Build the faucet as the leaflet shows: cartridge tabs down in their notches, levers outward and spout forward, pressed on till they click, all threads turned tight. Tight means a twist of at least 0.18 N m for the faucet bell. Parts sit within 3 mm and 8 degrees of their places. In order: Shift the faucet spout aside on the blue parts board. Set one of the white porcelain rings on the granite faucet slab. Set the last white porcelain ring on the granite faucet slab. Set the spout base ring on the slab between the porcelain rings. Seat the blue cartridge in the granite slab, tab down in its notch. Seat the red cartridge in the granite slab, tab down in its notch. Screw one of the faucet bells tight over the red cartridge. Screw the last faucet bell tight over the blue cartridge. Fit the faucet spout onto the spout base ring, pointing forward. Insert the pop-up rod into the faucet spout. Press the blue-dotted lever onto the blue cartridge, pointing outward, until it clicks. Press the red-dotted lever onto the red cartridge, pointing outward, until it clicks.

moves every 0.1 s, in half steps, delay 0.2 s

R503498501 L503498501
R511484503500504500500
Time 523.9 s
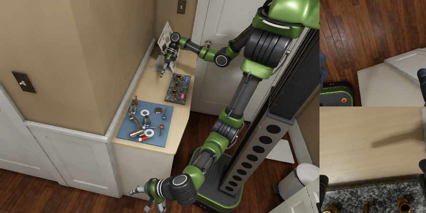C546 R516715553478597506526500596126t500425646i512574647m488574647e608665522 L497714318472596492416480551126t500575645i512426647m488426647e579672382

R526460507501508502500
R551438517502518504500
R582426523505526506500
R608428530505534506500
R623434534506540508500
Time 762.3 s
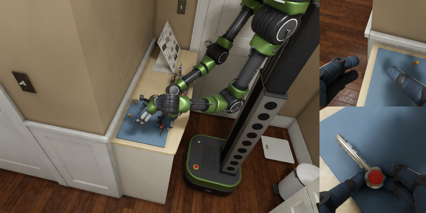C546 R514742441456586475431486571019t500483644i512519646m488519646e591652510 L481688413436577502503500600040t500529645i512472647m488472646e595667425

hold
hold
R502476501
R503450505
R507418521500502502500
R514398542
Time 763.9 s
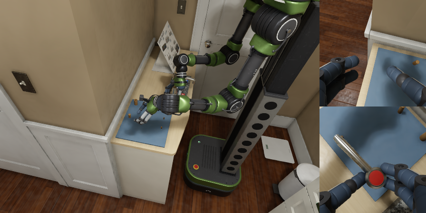C546 R524712475455586476433486573018t500484644i512519646m488519646e618666532 L481688413436577502503500600040t500529645i512472647m488472646e595666425

R543486644502502500500
R542492640
R536500621
R530506596
R519508559t500532481i500469484m500470485
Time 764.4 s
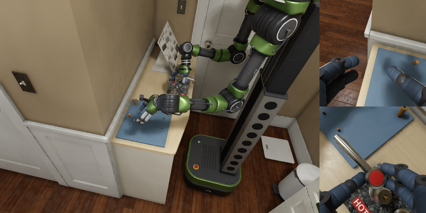C546 R533708506455586476434486573018t500484644i512519646m488519646e631668538 L481688413436577502503500600040t500529645i512472647m488472646e595666425

hold
R505502511
hold
hold
hold
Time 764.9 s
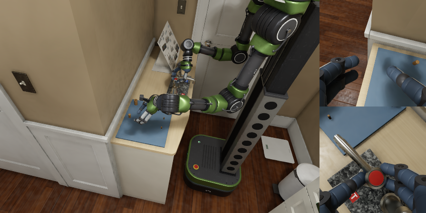C546 R536710516455586477434485573018t500484644i512519646m488519646e635668538 L481688413436577502503500600040t500529645i512472647m488472646e595666425

R502508500504506499500
R501516498505512497500
R503524495507516496500
R502526493507516494500
R503528495
R501528498503506497500
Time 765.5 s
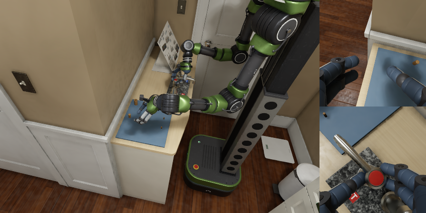C546 R536712516456588481437485576018t500484644i512519646m488519646e636668538 L481688413436577502503500600040t500529645i512472647m488472646e595666425

R502528500
R502526501
R502518501
hold
hold
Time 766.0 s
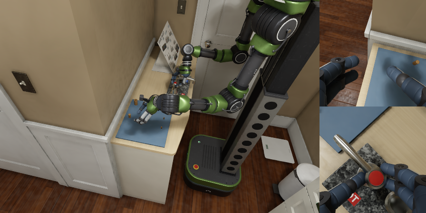C546 R536717515457589485440484579018t500484644i512519646m488519646e636668538 L481688413436577502503500600040t500529645i512472647m488472646e595666425

hold
R502508501
R502516501t500532482i500469484m500469485
R502526501 L502498501
R504532501
R504540501t500534479i500471486m500471486
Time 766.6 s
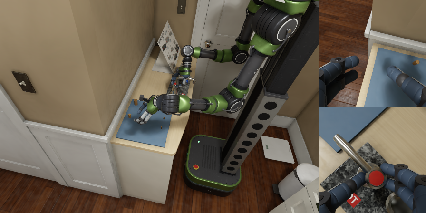C546 R536719515456589485440484579018t500484644i512519646m488519646e636668538 L481688413436577502503500600040t500529645i512472647m488472646e595666425

R502546501
hold
Rt500531482m500469487
R501536506
R501534506
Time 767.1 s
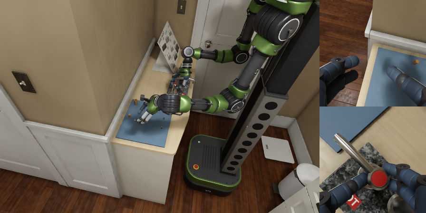C546 R536721514455588485441483579017t500487641i512522646m488522645e636667538 L482688413436576502503500600040t500529645i512472647m488472646e595666425

R501524506
R501512506
R501504506
R501498506
R501498504
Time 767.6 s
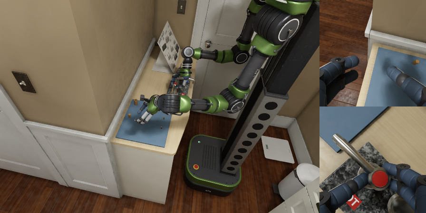C546 R536721514455588486441483579017t500487641i512522646m488522646e637668538 L482688413436576502503500600040t500529645i512472647m488472646e595666425

R501498504
hold
hold
R501494504t500529484i500471488m500470488
R501488504t500524488i500475490m500475490
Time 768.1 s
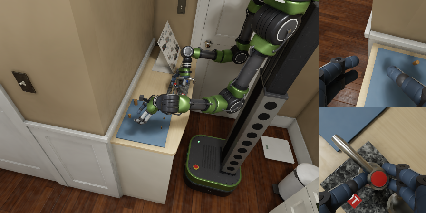C546 R536720515457589485440484579018t500486642i512521646m488521646e636668538 L481688413436577502503500600040t500529645i512472647m488472646e594667425

R499484504t500519492i500480493m500479493
R500480502t500516494i500483494m500483494
R500484502t500514495i500485495m500485495
Rt500513495i500487496m500487496
Rt500513495i500488496m500488496
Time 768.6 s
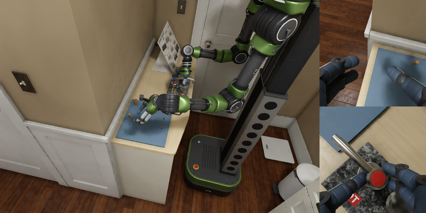C546 R536719515457589485440484579019t500485643i512521647m488521647e636668538 L481688413436577502503500600040t500529645i512472647m488472646e595666425

Rt500512496i500489496m500489497
Rt500511496
Ri500490496m500490497
R500498502500502502500t500511496
R502510501500504502500i500491497m500491497
R502516501500506502500
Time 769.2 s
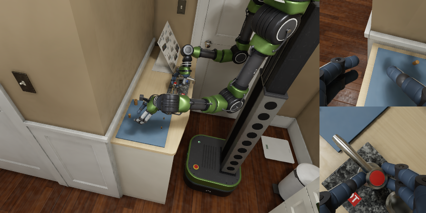C546 R536718515457589485440484579020t500484644i512521647m488521647e636668538 L481688413436577502503500600040t500529645i512472647m488472646e595666425

hold
hold
hold
hold
Rt500505498i500495499m500496499
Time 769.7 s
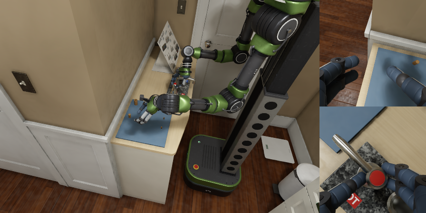C546 R536720515456589486443484580020t500484644i512521647m488521647e637668538 L482688413436577502503500600040t500529645i512472647m488472646e595666425

Rt500499500i500499500m500499500
Rt500498500i500502500m500501500
Rt500498500i500503500m500503500
Rt500497500i500504500m500504500
Rt500492501i500507500m500508500
Rt500490501i500505499m500505500
Rt500493501i500503499
hold
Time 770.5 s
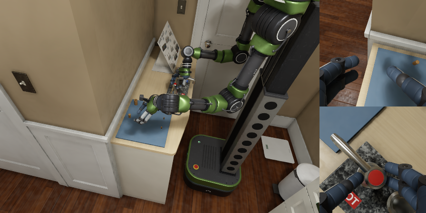C546 R536720515456589487443484580033t500476645i512527648m488527647e637668538 L481688413436577502503500600040t500529645i512472647m488472646e595666425

hold
R504488501
R509468502
R514440513500504500500i500499500
R514416534497512503500
R515406560495520505500
